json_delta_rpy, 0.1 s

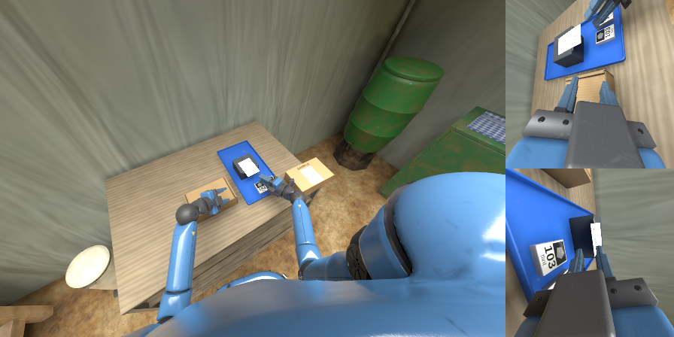R 579 -221 886, 84 48 -24, 21 12 97, 24. L 507 -10 942, 53 -60 -60, -76 -2 -64, 43. Base. Head -17 52. Camera 102 -22 1631, 59 -18 -79, -29 -96 0

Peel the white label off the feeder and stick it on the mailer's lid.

{"right": {"position": {"x": 5.7, "y": 3.5, "z": -0.1}}}
